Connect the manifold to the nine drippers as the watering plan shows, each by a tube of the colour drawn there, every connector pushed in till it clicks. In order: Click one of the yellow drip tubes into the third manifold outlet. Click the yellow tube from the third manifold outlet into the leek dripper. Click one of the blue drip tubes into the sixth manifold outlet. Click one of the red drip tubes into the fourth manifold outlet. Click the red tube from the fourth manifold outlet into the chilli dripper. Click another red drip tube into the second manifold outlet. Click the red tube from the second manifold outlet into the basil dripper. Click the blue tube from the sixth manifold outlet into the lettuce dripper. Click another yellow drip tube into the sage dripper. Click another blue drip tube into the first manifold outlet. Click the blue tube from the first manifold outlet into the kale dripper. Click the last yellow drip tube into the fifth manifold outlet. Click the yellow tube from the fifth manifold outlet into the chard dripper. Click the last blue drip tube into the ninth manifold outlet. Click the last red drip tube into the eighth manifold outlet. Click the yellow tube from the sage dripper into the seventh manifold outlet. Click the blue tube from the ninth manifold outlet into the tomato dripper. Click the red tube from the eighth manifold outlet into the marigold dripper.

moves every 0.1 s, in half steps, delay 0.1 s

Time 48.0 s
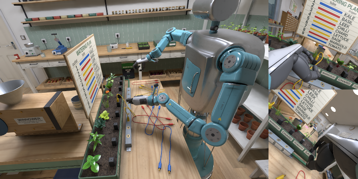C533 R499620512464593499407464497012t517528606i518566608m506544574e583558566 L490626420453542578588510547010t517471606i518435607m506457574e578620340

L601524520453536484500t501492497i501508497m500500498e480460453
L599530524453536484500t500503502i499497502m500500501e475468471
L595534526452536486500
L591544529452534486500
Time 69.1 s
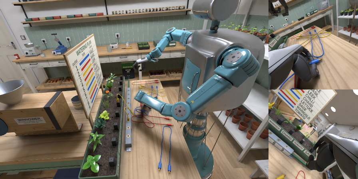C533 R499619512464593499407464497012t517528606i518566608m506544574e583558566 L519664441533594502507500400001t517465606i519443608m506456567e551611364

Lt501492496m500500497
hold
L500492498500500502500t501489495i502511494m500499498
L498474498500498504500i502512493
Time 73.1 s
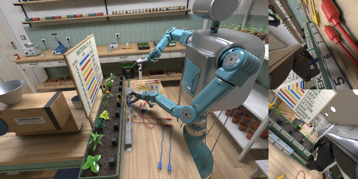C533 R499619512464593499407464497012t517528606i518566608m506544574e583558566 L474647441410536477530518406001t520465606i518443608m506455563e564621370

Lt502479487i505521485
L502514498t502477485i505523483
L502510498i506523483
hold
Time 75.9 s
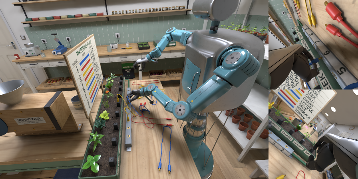C533 R499620512464593499407464497012t517528606i518566608m506544574e583558566 L475646441415542468531492405001t519465606i519443608m506455562e556615370

L500510500
L502516498t501487494i503514491m500500501
L502518496498498498500t502484492i504516489
L502520494t503482490i504518487
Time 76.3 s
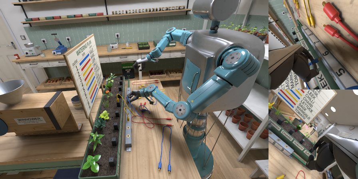C533 R499619512464593499407464497012t517528606i518566608m506544574e583558566 L474647441415541468531492405001t517465605i518443608m506455562e556615370

Lt504480489i505520485
Lt505478487i505522483
L502514494498500498500t505478487i505523483
L502510494
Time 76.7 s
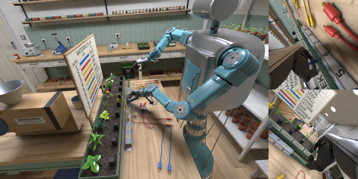C533 R499620512464593499407464497012t517528606i518566608m506544574e583558566 L474647441415542468532492406000t516464604i519443607m506455563e556615371

hold
hold
L502498496
L500486500502500500500
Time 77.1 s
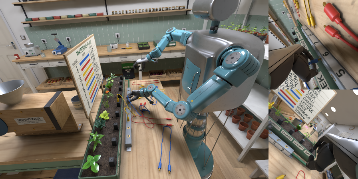C533 R499620512464593499407464497012t517528606i518566608m506544574e583558566 L475647441415542468532492405000t516464604i519443607m506455563e556615371

L498486508516500501500
L497492514526500501500t504481490i504520485m500500499
L500504512520500501500t504485493i504517488m500499498
L500510504t503489495i502514491
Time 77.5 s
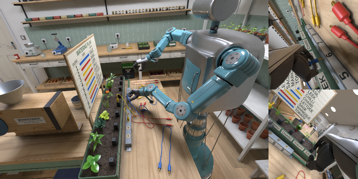C533 R499619512464593499407464497012t517528606i518566608m506544574e583558566 L474645443415545472532501405000t517464605i519443607m506455563e557616371

L500508500t502491497i502512493
Lt502490496m500500501
L500502492
L501502484
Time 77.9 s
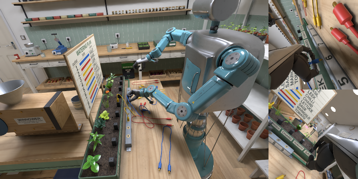C533 R499619512464593499407464497012t517528606i518566608m506544574e583558566 L474647443415546474532505405001t517465606i525444608m506454561e558617371

L501500478
L501500480
L501500486t504489495i496511492
hold
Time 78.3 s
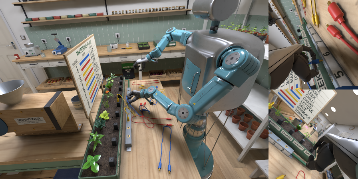C533 R499619512464593499407464497012t517528606i518566608m506544574e583558566 L474647439415546474532505405001t517465606i526445607m506454562e559617367

L500498506
L500494512i502511494
L500494512
hold
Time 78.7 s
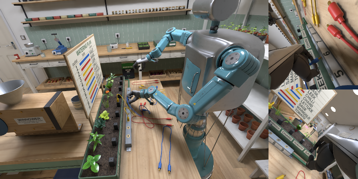C533 R499620512464593499407464497012t517528606i518566608m506544574e583558566 L475646440415546474532505405002t519466606i519444607m506454562e558617368

L500500500
hold
hold
hold
L500500502492500504500
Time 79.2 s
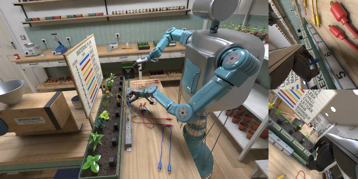C533 R499620512464593499407464497012t517528606i518566608m506544574e583558566 L475646441415546474532505405002t519466606i519444607m506454562e558617368

L500502502482500507500e490492510
L500502504478500507500
L498502502478500507500
hold
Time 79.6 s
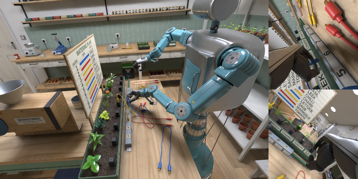C533 R499619512464593499407464497012t517528606i518566608m506544574e583558566 L474646441413538468532494405002t519466606i519444607m506454562e557616371

L500502500
L500506500
L500510500
L500512500498500500500
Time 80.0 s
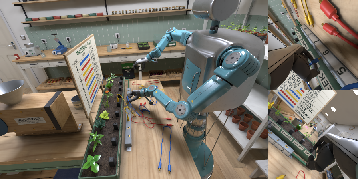C533 R499620512464593499407464497012t517528606i518566608m506544574e583558566 L474646441413536467532491406002t519466606i519444607m506454562e557616371

L502514498498500498500
L502516496t502486492i503513492m500501501
L502518494t502483491i503515491
L502516494498498498500t503481489i504517489
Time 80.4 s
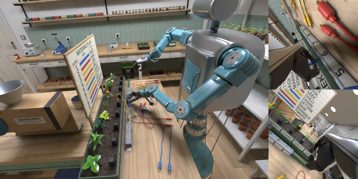C533 R499619512464593499407464497012t517528606i518566608m506544574e583558566 L474648441413536467532491406001t518466606i519444607m506455562e557616372

Lt503479488i504519487
L500508496t504477486i505521485
L500504498500500500500t504477485i506522483
L500504498
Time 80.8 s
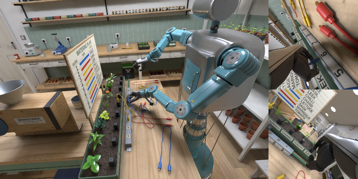C533 R499620512464593499407464497012t517528606i518566608m506544574e583558566 L474648441413536467532490406000t518464605i519443607m506455563e557616372

hold
L502504498
hold
L500500500
hold
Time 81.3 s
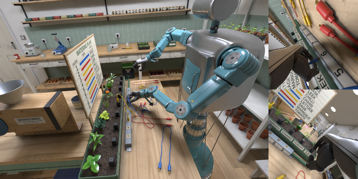C533 R499620512464593499407464497012t517528606i518566608m506544574e583558566 L474648441413536467532491406000t519464605i519443607m506455563e557616372

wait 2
Lt502481489i505520486
Lt501492496i502509495
Lt500501500i500501500
Li500499500
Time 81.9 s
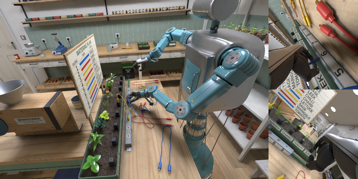C533 R499619512464593499407464497012t517528606i518566608m506544574e583558566 L474648441413536467532491406001t519465605i519443608m506455563e557616372

Lt500501500i500499500
Lt500501500
Lt500501499i500500499
L502498500502498508500t500505501i499496499m500501503
L508494500503496518500t499506501i499495499m500500506
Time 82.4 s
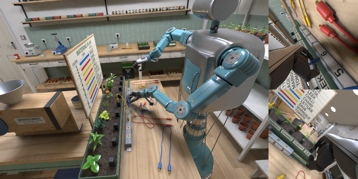C533 R499620512464593499407464497012t517528606i518566608m506544574e583558566 L474648441413536467532491406004t519467605i518440608m506455563e557616372

L510488502505496524500m500500506
L510486504505496526500t499500500i500498500m500500506
L506490502503498518500i500500501m500501505
Lm500501504
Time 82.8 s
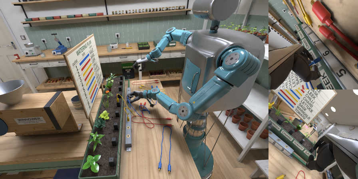C533 R499620512464593499407464497012t517528606i518566608m506544574e583558566 L476645441409522465536500407010t518471606i518435607m506456571e561619373

Lm500500502
Lm500500501
Lt500499500i500502500
L500500502i500502499
Lt500494498i501506497m500500499
L500498502t500497500i501504500m500500501
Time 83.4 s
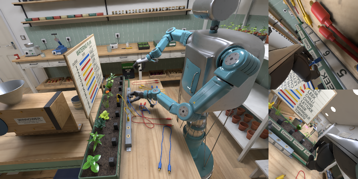C533 R499620512464593499407464497012t517528606i518566608m506544574e583558566 L476645441409521465536500407008t518470606i518437608m506457574e562620373

Lt500497501i501504501
L500500502t500498501i500503501
Li500504500
Lt500497500i500505500
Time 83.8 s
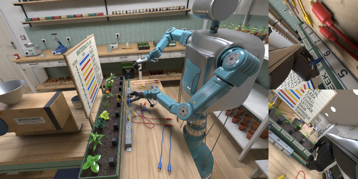C533 R499620512464593499407464497012t517528606i518566608m506544574e583558566 L476645442409521465536501407001t518466607i519442608m506457574e562619373

Lt500502500
Lt500496497i501505497m500500499
Lt501489493i502510493m500500497
Lt502487492i503510492
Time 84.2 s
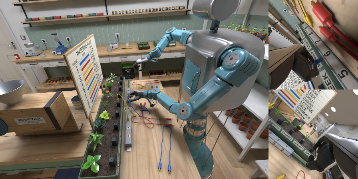C533 R499620512464593499407464497012t517528606i518566608m506544574e583558566 L476645442409521465536501407000t517466606i519445608m506457574e562619374

Lt503487493i503511493m500500497
Lt503487493i503512492m500500497
Lt503484491i504515490m500500497
Lm500500497
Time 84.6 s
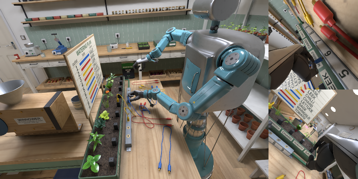C533 R499620512464593499407464497012t517528606i518566608m506544574e583558566 L476644442409521465536501407000t517463605i519446607m507457570e562619374

Lm500500497
Lt503482490i504517489m500500497
L500510496t503481489i504518488m500500497
L500516494t503481488i504518487m500500497
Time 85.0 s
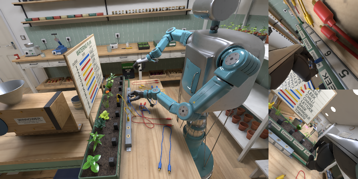C533 R499620512464593499407464497012t517528606i518566608m506544574e583558566 L476644442409521465536501407000t517462606i519446608m507457566e562619373

L500524492t503480488i504519486m500499498
L500530492
L502534490
L504538490t504481487i505521484m500499499
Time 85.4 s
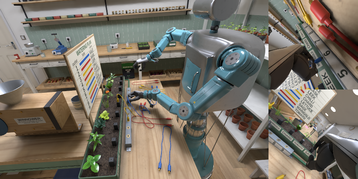C533 R499619512464593499407464497012t517528606i518566608m506544574e583558566 L476645442408520465536502407000t516461606i519445609m507456564e562619374

L504538488
hold
hold
hold
L502524494
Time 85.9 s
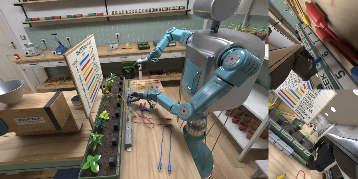C533 R499619512464593499407464497012t517528606i518566608m506544574e583558566 L476646441408520466535502406000t516461606i518445610m507455563e562620374

L502516496
L500506500
L500498502
L500496502
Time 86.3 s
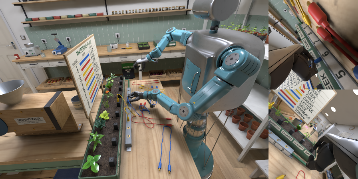C533 R499620512464593499407464497012t517528606i518566608m506544574e583558566 L476646441409521465536501407000t516461606i518445610m507455563e562620374

hold
Lt503483489i504519486
Lt502487492i503515489m500500499
hold
Lt502490494i502511492m500500501
Lt501498498i501503496m500502507
Lt500505500i499495498m500501507
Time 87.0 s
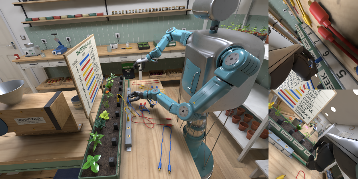C533 R499619512464593499407464497012t517528606i518566608m506544574e583558566 L476646441409521465536500407000t517461606i519446609m507455562e562620374

Lt500506500i499493499m500502508
Lt500506501i499492500m500500506
Lt500503500i499497500m500500505
hold
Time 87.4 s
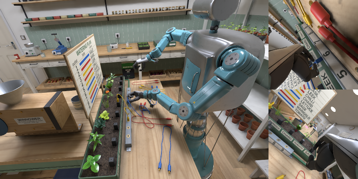C533 R499619512464593499407464497012t517528606i518566608m506544574e583558566 L476645442409521465536501407003t518467606i519439608m507457572e562620374

L502502500t500502500i499498500
L514498501t500505500i500496500
L530492501t500504500
L546488496499506486500i500498500e507504464
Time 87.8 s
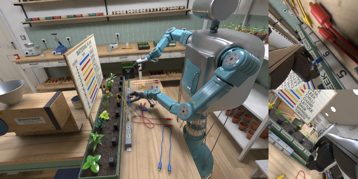C533 R499620512464593499407464497012t517528606i518566608m506544574e583558566 L477645442409521465536501407008t518470606i518436608m507457574e563620373

L555488486501516468500
L557490476502526454500
L557494470502532446500t500499500
L553500470502534440500
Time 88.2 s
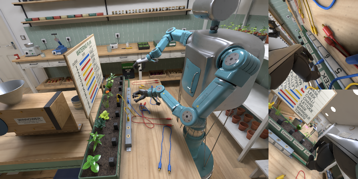C533 R499620512464593499407464497012t517528606i518566608m506544574e583558566 L488644439412539475525495403011t518472606i518435608m507457574e563619362

L547504468502534438500
L543510466502534438500
L541518466502534438500
L535526467502530442500
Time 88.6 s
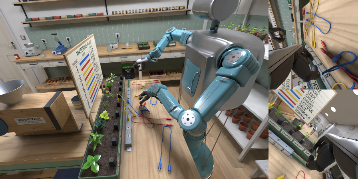C533 R499620512464593499407464497012t517528606i518566608m506544574e583558566 L500646434433574496496491400010t518471606i518434608m507457574e554607345

L527532471502526448500
L515534481503518462500
L504532490503512476500
L502522496t500500501
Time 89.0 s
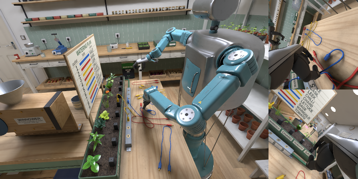C533 R499620512464593499407464497012t517528606i518566608m506544574e583558566 L507653428463593507475498403010t517471606i518434608m507457574e548597340

L500508498500502496500
L500502500
hold
hold
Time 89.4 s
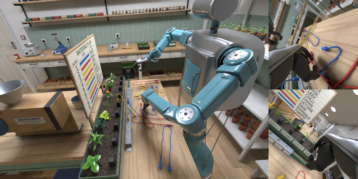C533 R499620512464593499407464497012t517528606i518566608m506544574e583558566 L507656428468594509472500404010t517471607i518434608m507457574e548598341

hold
L500502500t500500499
hold
hold
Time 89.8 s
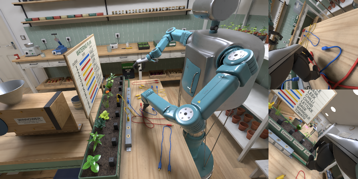C533 R499620512464593499407464497012t517528606i518566608m506544574e583558566 L507656428468594509472500404010t517471606i518434608m507457574e548598341

hold
L510488498t500501500
L518474499500506500500
L524474497498524498500
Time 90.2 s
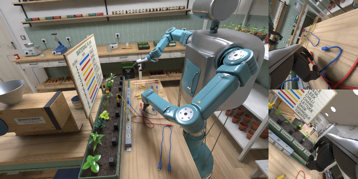C533 R499620512464593499407464497012t517528606i518566608m506544574e583558566 L508655428468594509472500404010t517471606i518434608m507457574e548597340

L528484497496544494500
L528492497492558492500
L528496499492566492500
L530500497492568492500t500499500
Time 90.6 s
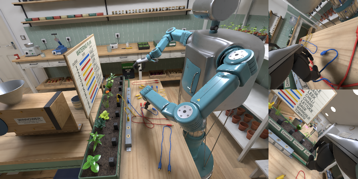C533 R499620512464593499407464497012t517528606i518566608m506544574e583558566 L514651427474596514447498416011t517472606i518434608m507457574e545594341

L528504497494568492500
L526508499494564492500e474488551
L524512501494554494500
L518516501494538496500
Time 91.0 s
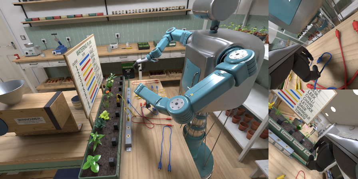C533 R499620512464593499407464497012t517528606i518566608m506544574e583558566 L521652427489598519413499451010t517471606i518434608m507457574e540592351

L514518501496524498500
L506512500498512500500
hold
L500500500
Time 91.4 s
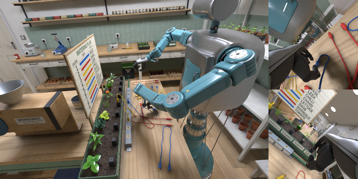C533 R499620512464593499407464497012t517528606i518566608m506544574e583558566 L524655427494598518405500470010t517471606i518434608m507457574e538592357

hold
hold
L502502502500494500500
L506502504500488500500
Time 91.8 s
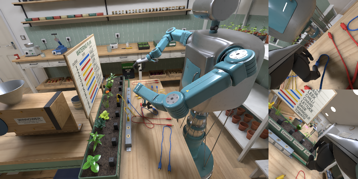C533 R499620512464593499407464497012t517528606i518566608m506544574e583558566 L524655427494598518405500470010t517471606i518434608m507457574e538592357

L506506506500482500500
L506510506500476500500
L506514506500472500500
L504514504502472500500
